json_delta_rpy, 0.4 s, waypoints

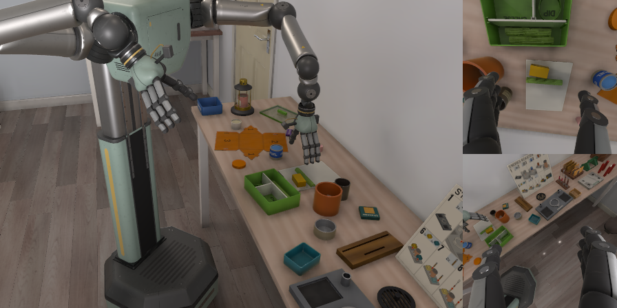R 462 -376 495, 65 20 -73, 24 -97 -5, 126, tips 0 -75 145, 23 74 147, 0 74 147, -23 74 147. L 595 164 154, 0 0 -100, -78 62 0, 126, tips 0 75 145, 23 -74 147, 0 -74 146, -23 -74 147. Base. Camera 1017 -1110 903, -42 75 -51, 87 50 1

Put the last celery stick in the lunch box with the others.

{"right": {"position": {"x": -0.4, "y": -0.9, "z": 0.0}, "rotation": {"roll": 0.1, "pitch": 0.1, "yaw": 0.0}}, "left": {"position": {"x": 15.2, "y": 46.3, "z": -53.3}, "rotation": {"roll": 0.1, "pitch": 0.1, "yaw": -1.0}, "thumb": {"thumb_x": 0.0, "thumb_y": 0.3, "thumb_z": 0.5}, "index": {"index_x": 0.0, "index_y": 0.8, "index_z": 0.3}, "middle": {"middle_x": 0.0, "middle_y": -0.6, "middle_z": 0.2}, "ring": {"ring_x": 0.0, "ring_y": 0.1, "ring_z": 0.1}}, "base": {"forward": -0.1, "left": 0.0, "turn_left": 0.0}}
